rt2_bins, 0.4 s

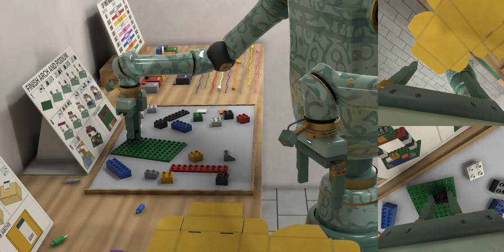R 489 -427 50, 1 0 -100, -70 -71 -1, 31. L 318 319 168, 0 0 -100, -1 -100 0, 110. Base. Camera 905 1207 736, -32 -87 -37, -93 36 -6

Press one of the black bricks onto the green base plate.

0 125 125 124 130 128 126 255 128 128 128 128 128 128 0 128 128 128
